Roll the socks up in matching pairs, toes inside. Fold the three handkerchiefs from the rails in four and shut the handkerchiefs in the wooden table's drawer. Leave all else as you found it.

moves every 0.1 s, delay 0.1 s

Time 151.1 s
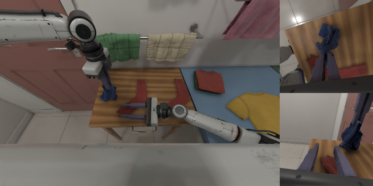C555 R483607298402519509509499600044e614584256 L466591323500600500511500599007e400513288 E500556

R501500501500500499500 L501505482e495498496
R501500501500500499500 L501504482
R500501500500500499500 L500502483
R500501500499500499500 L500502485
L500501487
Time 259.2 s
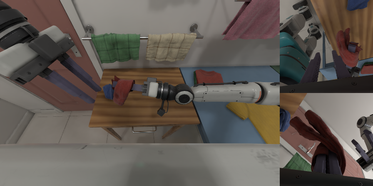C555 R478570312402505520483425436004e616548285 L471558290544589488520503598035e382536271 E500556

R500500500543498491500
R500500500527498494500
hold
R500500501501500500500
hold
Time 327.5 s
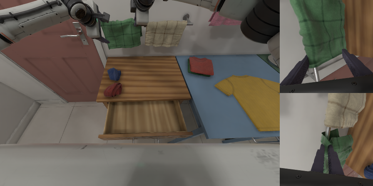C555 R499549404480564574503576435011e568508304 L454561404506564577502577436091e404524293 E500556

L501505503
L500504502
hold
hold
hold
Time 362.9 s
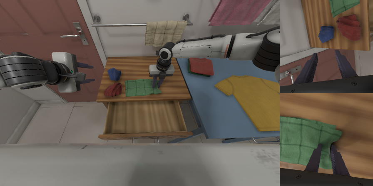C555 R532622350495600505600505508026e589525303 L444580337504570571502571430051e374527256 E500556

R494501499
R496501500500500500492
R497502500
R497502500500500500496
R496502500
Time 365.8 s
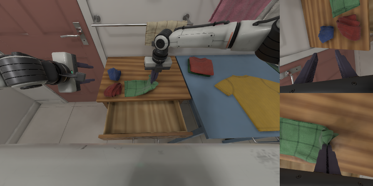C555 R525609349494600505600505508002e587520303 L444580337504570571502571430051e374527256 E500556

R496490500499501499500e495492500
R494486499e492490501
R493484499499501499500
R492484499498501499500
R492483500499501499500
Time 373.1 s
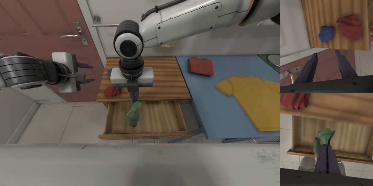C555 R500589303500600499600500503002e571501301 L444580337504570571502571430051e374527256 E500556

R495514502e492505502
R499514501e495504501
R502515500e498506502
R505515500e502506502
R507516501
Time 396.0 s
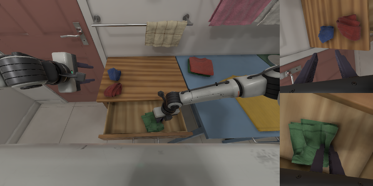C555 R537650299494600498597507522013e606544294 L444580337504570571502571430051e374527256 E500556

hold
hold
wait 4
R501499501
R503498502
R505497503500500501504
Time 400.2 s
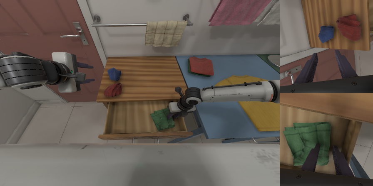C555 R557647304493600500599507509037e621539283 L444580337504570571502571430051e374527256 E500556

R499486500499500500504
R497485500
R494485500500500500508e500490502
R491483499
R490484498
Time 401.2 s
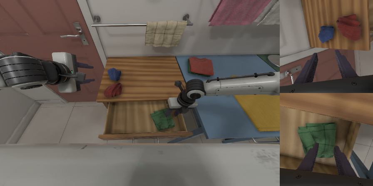C555 R553634304493600499599507509045e621533284 L444580337504570571502571430051e374527256 E500556

R483502502500502499504
R478503503500503498500
R476505503500503498507
R478508503500504498500
R482510502500504498505
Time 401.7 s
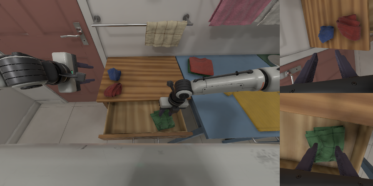C555 R543636305496600499600504505052e613535290 L444580337504570571502571430051e374527256 E500556

R487511502500503498500
R491512501500503498500
R495514501500503498500
R499516500
R500516500
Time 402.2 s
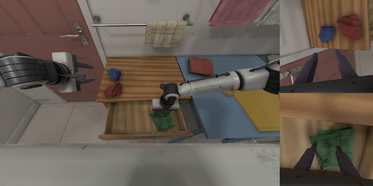C555 R537643306500600499600500499055e604540296 L444580337504570571502571430051e374527256 E500556

R500514500e496506501
R500508500e497503501
Re500500500
R500500500
hold
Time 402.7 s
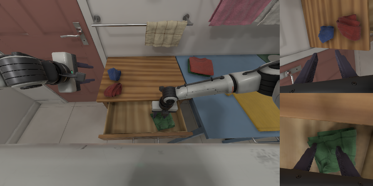C555 R537648306500600499600500499055e602543296 L444580337504570571502571430051e374528256 E500556

R500501500
R500503500
R500504500
R500504500
R500503500
hold
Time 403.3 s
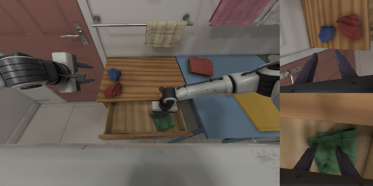C555 R537649306500600499600500499055e602544296 L444580337504570571502571430051e374527256 E500556

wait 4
R500500500500500500494
R500501500
hold
hold
R500500500
hold
R500500500500500500494
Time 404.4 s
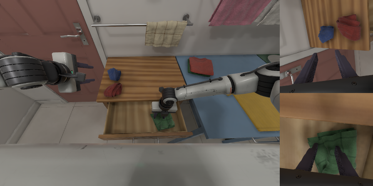C555 R538650306500600500600500499050e602544296 L444580337504570571502571430051e374527256 E500556

R499500500
R497501500500500500494
R496500500
R496500500500500500495
R497501500
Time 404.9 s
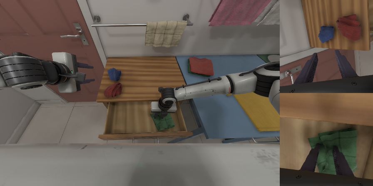C555 R537650306500600500600500499038e601544297 L444580337504570571502571430051e374527256 E500556

R497500500500500500494
R496500500
R496501500
R497501500
R497501500
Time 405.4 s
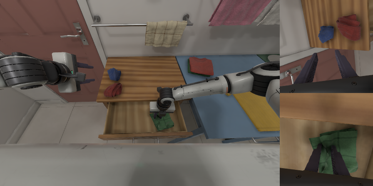C555 R535650306500600500600500499027e599545297 L444580337504570571502571430051e374527256 E500556

hold
hold
hold
R500492500
R500484500500500501507
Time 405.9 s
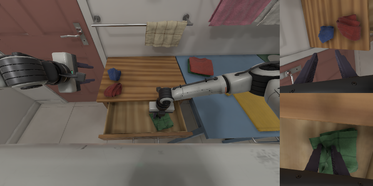C555 R534650306500600499600500499027e599545298 L444580337504570571502571430051e374527256 E500556

R500479500
R502478499500500500516
R504478500
R507478499500500500510
R509478498
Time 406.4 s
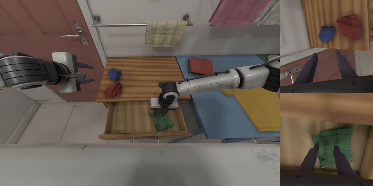C555 R535638306499600500600501499052e602539297 L444580337504570571502571430051e374527256 E500556

R511479498500500500507
R513482499
R512485499
R507491499
R502497499
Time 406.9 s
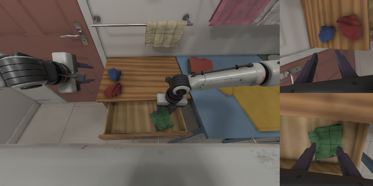C555 R541628305499600500600501498060e610533293 L444580337504570571502571430051e374527256 E500556

hold
hold
R501496501501502501500 L502496502
R502491502502504502503 L505492504500500500503
R504484503503507504500 L508488507
R505479504504509505506e519489486 L511485509500500500507
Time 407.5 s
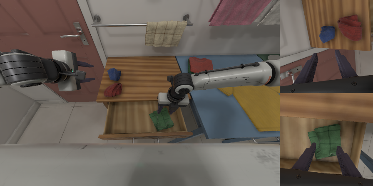C555 R542626305498600502600502496060e612531291 L445578338504570571503571430051e374527258 E500556

R506474507505511507500 L514481512
R508471508506512507503 L517479514500500500503
R509470510507513508500 L519480515
R509470511507513508500 L520482515501500500503
R510470512506513508500 L521483515502501499500
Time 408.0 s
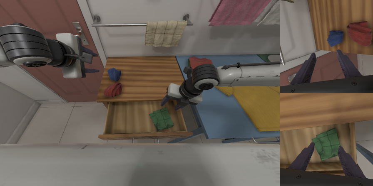C555 R545611309486598514596517476069e625526280 L453568345504571571502571429061e380522269 E500556

R511470515506513507504 L523485515502501499503
R511470519506513507500 L524485515502501499500
R512470522506512507500e512493479 L524485515502501499503e519489519
R513469526506512508500e510494480 L525486516502501499500
R513470529506512508503e507495484 L526487516502501499503
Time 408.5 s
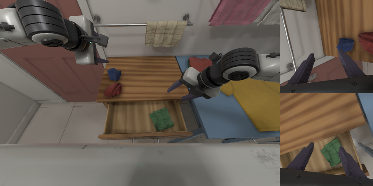C555 R551595318478593530584534457073e634523266 L465560353506568573502573432070e390518280 E500556

R513470532506512507500 L526488516503501499500
R512470535506513507500 L526488516503501499503
R512471536506513507500 L526489516502501499500
R512472537506513508503 L527490517502501499503
R512473538507512508500 L527491517503501499500
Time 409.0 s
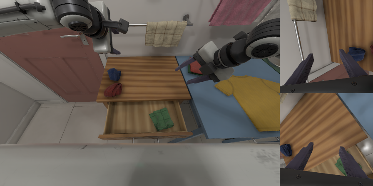C555 R558578336474585545566550443076e637521261 L480553362509565575502575434076e402515290 E500556

R511474537507512507500 L526493517503501500503
R510475536507513507500 L525495517502501499500
R509477536506513507504 L524496518502501499500
R508478536506512507500e494494510 L524496519502501499500e522497509
R507479537507511507503e493493511 L524496519502501499504
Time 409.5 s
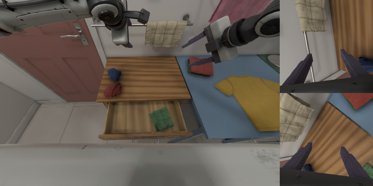C555 R564564356475575561543565437083e635520264 L494550372510562578502578437082e415514297 E500556

R507479538507512507500 L525496519503501499500
R506481539506512507500 L524497520503501499500
R505482540506512507500 L524497521502501499500
R505483540506512507504 L523497521502501499503
R504485536506511506500 L521498519502501499500
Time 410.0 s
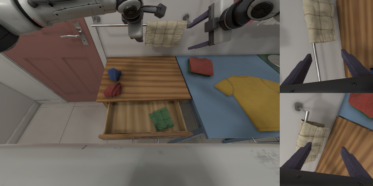C555 R567553377480565573519576438086e630517272 L507548383512559580502580440086e429514302 E500556

R503487530505509505500 L518499516502501500500
R502491523504506504500 L513499512502501500500
R501494516503504502500 L509499508
R501497508502503501500 L505500503
hold
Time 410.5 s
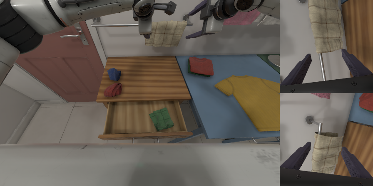C555 R568547393486558581503581442090e624517280 L515547391514557581502582442089e439515304 E500556

L500500500
hold
R500501500
R499503504 L500502504
R498505508e495498505 L501505509
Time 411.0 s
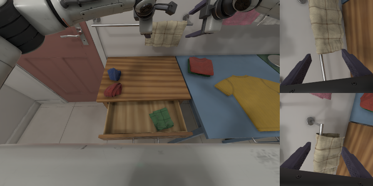C555 R569547393487557581502582443090e624517280 L516547392514557581502582442089e439515304 E500556

R498508512 L502508514
R498509515500499500500 L502510517
R498510516 L503511518501500499500
R497510516 L503511518e511504501
R497510516 L502511517e512505501
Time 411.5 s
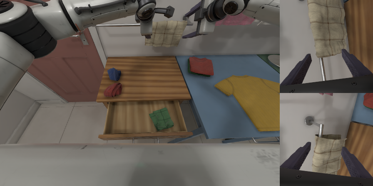C555 R567552401486557581502582442090e620518284 L517552400514556581503582443089e444518304 E500556

R498510515 L503510517e513506500
R498510515 L503512517e514509500
R497511516 L503511517
R498512516 L503512517
R497511515 L504511516
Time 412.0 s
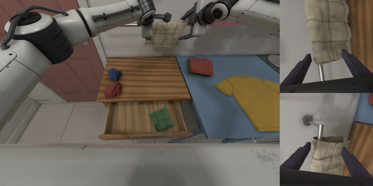C555 R566558409486557581503582442090e614520290 L518559410514556581503582443089e452523305 E500556

R498509512 L504510513
R499506509 L502507510
L501504505
R500501501 L500501502
R500500500
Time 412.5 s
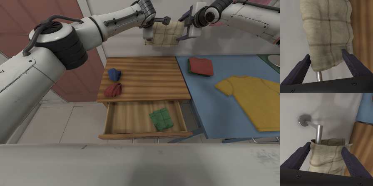C555 R565561414486557581502582443090e609523293 L520563415514556581503582443089e460526304 E500556

hold
hold
R500502499 L500502498
R500504497 L500504496
R500505497 L500506496
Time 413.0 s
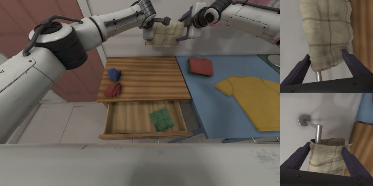C555 R565562414486557581502582443090e610523293 L520563415514556582503582443089e460526304 E500556

R500504497 L501505496499501500500
R500504497 L500505496
R501504497 L500505497
R500503498 L500503498
hold
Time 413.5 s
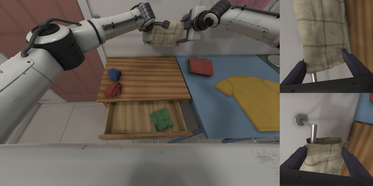C555 R565564412486557581502582443090e611524292 L520566413515557581502582443090e457527304 E500556

R500501499 L500501497
R500500497 L499499495
R500499497 L499498494
R501499497 L500498493
R501499497 L500498494
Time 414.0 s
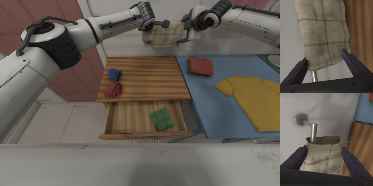C555 R565564412486557581503582443090e612524292 L519564411515557581502582443090e455527305 E500556

R501499496 L500498494
R501499496 L500498493
R501499497 L499498494
L500500496
hold
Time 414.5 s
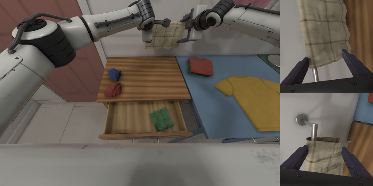C555 R565563410486557581503582443090e613523291 L519563409515556581502582443090e452525305 E500556

hold
hold
hold
hold
hold
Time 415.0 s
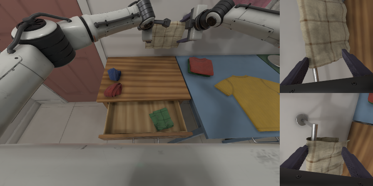C555 R565563410486557581503582443090e613523291 L519562408515556581502582443090e451525305 E500556

hold
hold
hold
hold
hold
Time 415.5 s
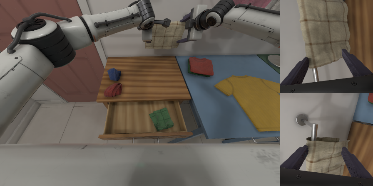C555 R565563410486557581503582443090e613523291 L519562408515556581502582443090e451525305 E500556

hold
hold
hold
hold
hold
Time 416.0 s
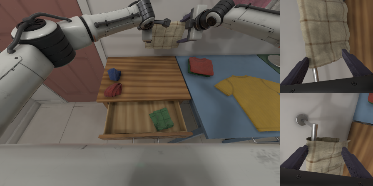C555 R565563410486557581503582443090e613523291 L519562408515556581502582443090e451525305 E500556

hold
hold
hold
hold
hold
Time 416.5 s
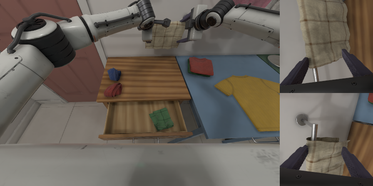C555 R565563410486557581503582443090e613523291 L519562408515556581502582443090e451525305 E500556

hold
R500499501500501500496 L501500500500500501496
R500497503 L501498502
R500495504 L501496503
R500493504 L500494504
R500493504500500500496 L500494504500500500496
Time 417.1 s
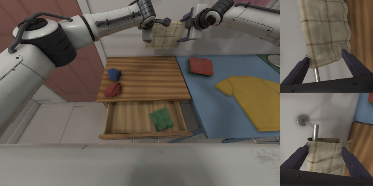C555 R565562411487557581502582443086e612523291 L519562409514557581501582443088e453525305 E500556

R500494504 L500494504500500500496
R500494504500500500496 L500495505500499500496
R499494504 L500495504500500500496
R500494504500500500496 L500495504500500500496
R500495504 L499495504500500500496
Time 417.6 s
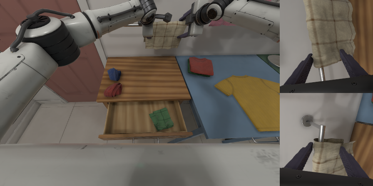C555 R565559413487557581502582442078e610522293 L519559411514557581502582442078e455524304 E500556

R500495504500500500496 L501495504500500500496
R500495504 L500495504500500500496
R500497502500500500496 L500497502500500500496
L500499501501500500496
R501500500500500500496 L500500500501500500496
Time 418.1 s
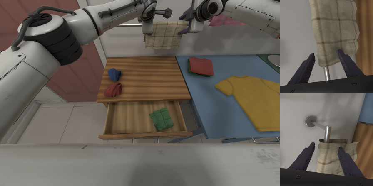C555 R565556415487557581502582442066e608521294 L519556413514557581502582442068e458523304 E500556

L500501500500500500496
R500500501500500500496 L500500500499500500496
L500500500500500500496
R500500500500500500496 L500500500500500500496
R500500500 L500500501500500500496
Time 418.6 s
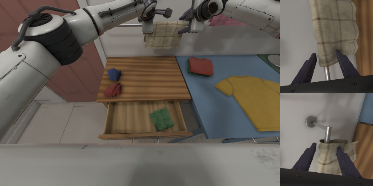C555 R565556415487557581502582442058e608521294 L519556413514557581502582443058e458523304 E500556

R500500500500500500496 L500500500500500500496
L500500500500500500496
R500500500500500500496 L499500500500500500496
R500500500 L500500500500500500496
R500500500500500500496 L500500500500500500496
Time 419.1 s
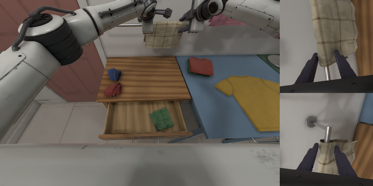C555 R565556415487557581502582442046e608521294 L519556413514557581502582443048e458523304 E500556

L501500500500500500496
R500500500500500500496 L500500500500500500496
L500500500500500500496
R500500500500500500496 L500500500500500500496
L500500500500500500496
